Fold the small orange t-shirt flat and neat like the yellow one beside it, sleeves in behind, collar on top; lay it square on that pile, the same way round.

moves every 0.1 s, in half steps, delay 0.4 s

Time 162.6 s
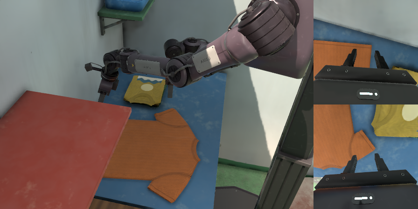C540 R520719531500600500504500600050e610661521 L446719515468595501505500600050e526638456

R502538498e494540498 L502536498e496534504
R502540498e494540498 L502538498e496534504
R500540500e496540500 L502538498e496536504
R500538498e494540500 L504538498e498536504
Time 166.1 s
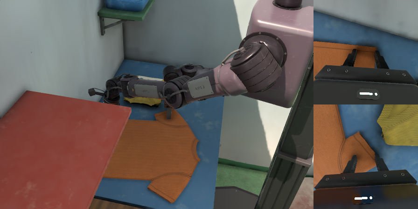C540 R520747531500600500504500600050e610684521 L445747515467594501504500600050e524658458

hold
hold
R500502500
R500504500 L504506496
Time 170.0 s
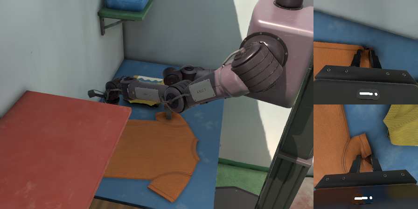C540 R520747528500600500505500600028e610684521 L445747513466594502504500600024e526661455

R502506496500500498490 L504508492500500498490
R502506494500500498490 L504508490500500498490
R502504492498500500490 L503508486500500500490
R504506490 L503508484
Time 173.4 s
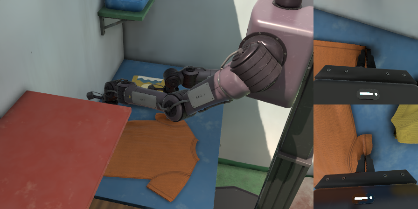C540 R520745524498600501505499600003e612685521 L445746510468595503504498600004e525665448

R499466476506498508500 L502488494510500500500
R499468474506498510500 L502488494510500500500
R499470472508500510500 L502488494510500500500
R501470472508500510500 L502488492512500500500
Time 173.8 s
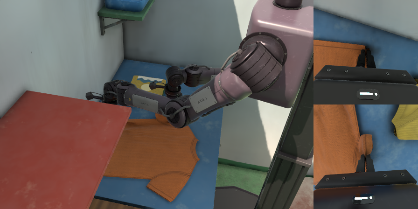C540 R520738519492600506505495600003e615684525 L445743508469595509504492600004e527669443

R501472472508500510500 L502490492512500500500
R501476470508498510500 L502490492512500500500
R499480468508498512500 L502492494512500500500
R499484468508498512500 L502492494512500502500
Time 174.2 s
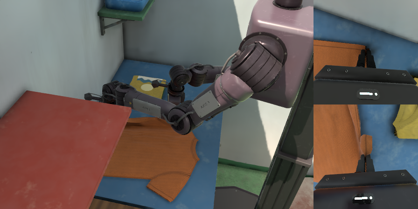C540 R519731513485598511505489599003e615684532 L445741507469594516504484599004e531672440

R501486468508498512500 L502494494512500500500
R501490468508498510500 L502494492514500499500
R499496466508496510500 L502496492514500499500
R501500466508498512500 L502496492512500500500
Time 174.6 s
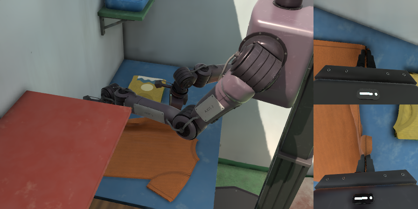C540 R519726508478596517505484599003e612682538 L445739506470592523503476597004e533674438

R501504468508498510500 L502498492512500500500
R501508468508498508500 L502500492514500499500
R501512468508498506500 L502500492514500499500
R501514470508498502500 L502502492512500500500
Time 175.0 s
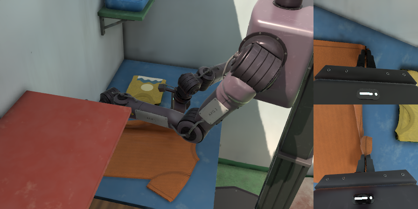C540 R519724500470593522504478597003e605679546 L445739504470590533504467594004e537676437

R501518470508500500500 L502502494512500502500
R501522470506500500500 L502502494512500500500
R501524472506500500500 L502504494510500500500
R501526474506500500500 L502504494510500500500
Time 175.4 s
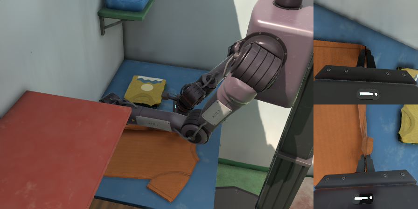C540 R519727493464589529505471596003e593675548 L445739502470586542503457590004e540678437

R501526476506500500500 L502506494510500500500
R501526476506500500500 L502506494510500500500
R501526478506500500500 L502506496508500500500
R501526480506500500500 L502508496508500500500
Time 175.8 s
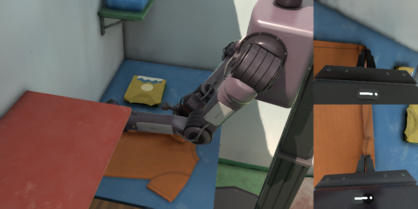C540 R518731487464587533504467594003e588675544 L445740501470582549503450587004e541678437

R501524484504500500500 L502506496506500500500
R501522486504498500500 L502506496506500500500
R502518488 L502506498
R502514490502500500500 L502504498504500500500
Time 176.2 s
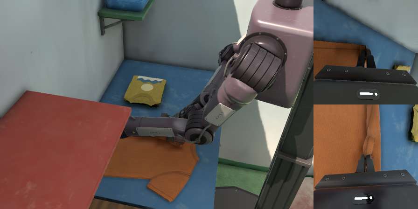C540 R518737482464586537504462592003e584675538 L445741500471579554503444583004e541678437

R504510494 L502502498
R504508496502500500500 L502502500
hold
hold
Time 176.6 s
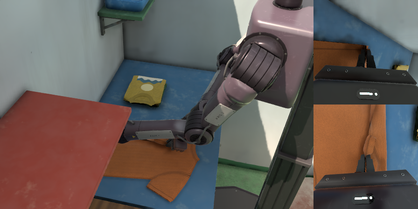C540 R518743478464585539504459591003e581675532 L445743499471576558503440580004e540678436

hold
hold
hold
R502500502 L502500502
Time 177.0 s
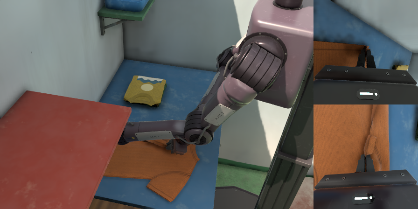C540 R518744477465584540504458591003e581675531 L445744499471576559503439579004e540678436

hold
L502498502
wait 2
R504496502500500500521 L502494502500500502520
L502490502
R502494502 L504490500
R502494500 L504492500
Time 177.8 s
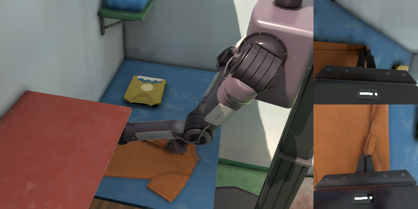C540 R518744477465584540504458591003e581675531 L445744499471576559503439579004e540678436

R502494498 L502494498
R502496496 L502494498
R500498496 L502496496
R502498496 L504498496
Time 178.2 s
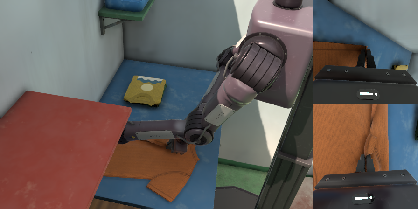C540 R518744478465584540504458591011e581675531 L445743499471575559503439579004e541678436

hold
hold
L502498500
hold
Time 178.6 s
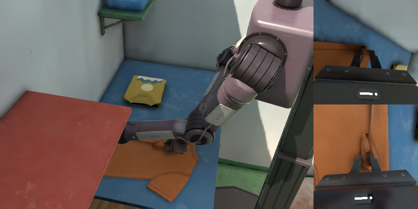C540 R518743477465584540504458591024e581675531 L445742499471575559503439579024e541678436

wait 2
R502500498498500500500 L502498498
R502500494 L502498494498500500500e492500488
R502498488494500500500 L502498488494500500500e491502480
R501498482492500500500 L501500482490500500500e493502482
R501500478490502500500 L501500478488500500500e493500482
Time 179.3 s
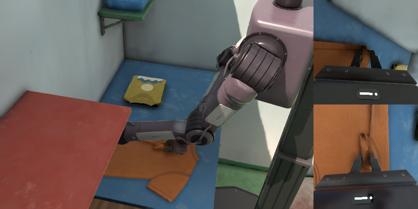C540 R518743476465584540504458591024e581675531 L445742498471575559503439579024e541678436

R501498474488502500500 L501498476486500501500e493500480
R501498470486500501500 L501498472486500501500e495500482
R501500468486500499500 L501500470484500503500
R501500468486500499500 L503500470484500503500
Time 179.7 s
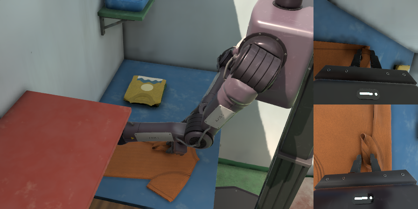C540 R518743473465586536504463593024e582676529 L444743495471579555503444583024e540679432

R501498470486500501500 L501500470484500501500
R501500472488500500500 L501500472484500501500
R499500472488500500500 L501498474486500501500
R501500476488500500500 L503500478488500500500
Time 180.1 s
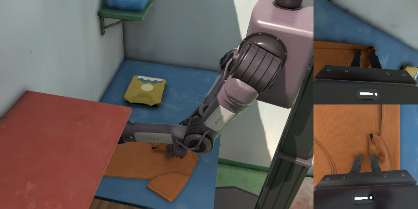C540 R518743467466589529504471596024e583677527 L444743489470583546504452588024e540679428

R503498480490500500500 L501500482490500502500
R501498486494500500500 L501498486492500502500
R502496490496500500500 L502496490
R502484496 L502484494498500500500
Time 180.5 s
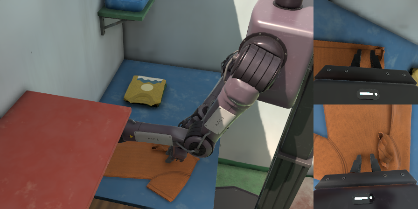C540 R517744461466592520505480598024e585678524 L444743483470588537504463593024e540680425

R502468500 L502466496
R502452504 L502448496
R502442502 L502440492
R502446500 L502448492e496498504
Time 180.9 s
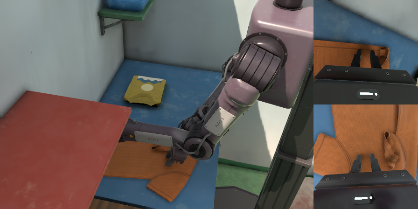C540 R517743457466593515505486599024e587679522 L444743479469590532504468595024e540680423

R502460500 L502462494e492498502
R502480500 L502478496e494498502
hold
R502498502
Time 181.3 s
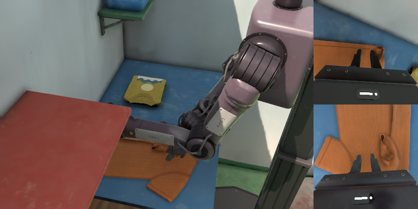C540 R517732457466593515505486599024e586679524 L444732478469590531504469595024e542680424

hold
hold
hold
R504500512498500498500 L502500512496500500500
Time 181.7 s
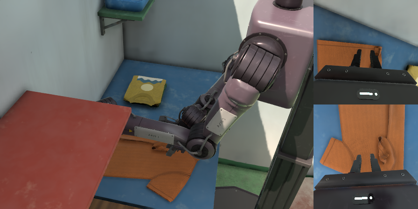C540 R517729457466593515505486599024e586678524 L444728477469590531504469595024e541680424

R505504526496500496500 L503500526492500500500
R508508544494500494500 L504502544486500501500
R508510558492500492500 L504506560480500501500
R511512570490500490500 L505510572478500501500
R509514576490502490500 L507512576476500501500
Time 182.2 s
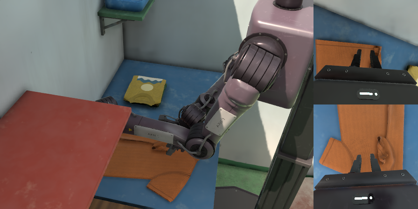C540 R517729459468594513504487599024e589679525 L444729480469591529504471596024e540680424

R509518576490502490500 L507514574478500503500
R511518570490500492500 L505514568480500503500
R510518558494500494500 L506512558484500501500
R506518544498502496500 L506512544490500500500
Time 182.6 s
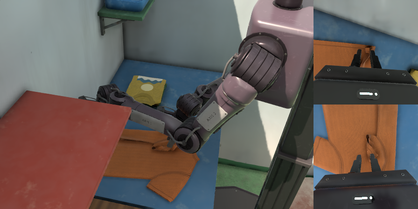C540 R519732474474596506504495600024e602683529 L444731495469594513504488599024e530675429

R503522528498502498500 L503518530
R503526518 L503524520
R503528514 L505526514
R502526512 L504528512
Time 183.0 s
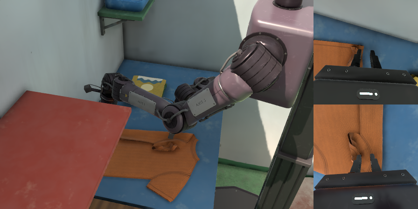C540 R520736486479598501505500600024e611684528 L445734507468595502504499600024e524668438

R502522510 L502522510
R502516504 L504516506
R502510492 L502506492
R501502482 L503502480
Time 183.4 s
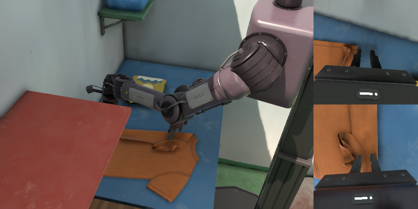C540 R520742490480598500505501600024e614684528 L445740511468595501504500600024e522664445

R499498476 L501500474
R499498474 L501498474
R501498474 L501498476
R501500472 L501498474
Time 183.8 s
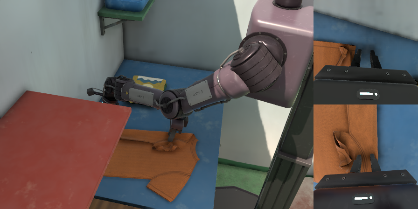C540 R520745490480598501505501600024e614684528 L445744511468595501504500600024e522663448

R501500472 L501498474
R501498472 L501498474
R501498472 L501498476
R499498472 L501498474
